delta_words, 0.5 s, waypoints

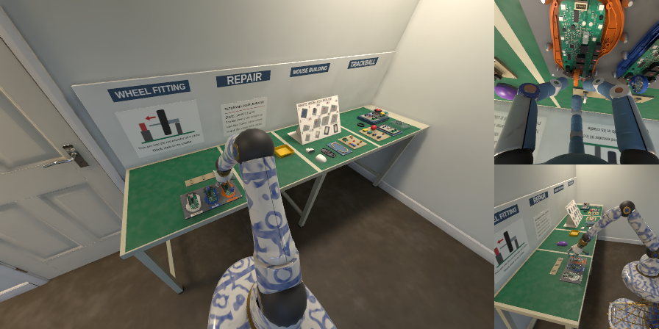R -133 667 643, -15 86 49, -99 -15 -5, 25, tips 0 -23 147, 16 10 145, -17 10 145. Base. Camera 1563, 0 66 76, 100 0 0

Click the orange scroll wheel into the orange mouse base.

R left 3 down 4 tipnear 3 cw 2 tipleft 6 open 10t500498500i508503502m495503501 B500500500
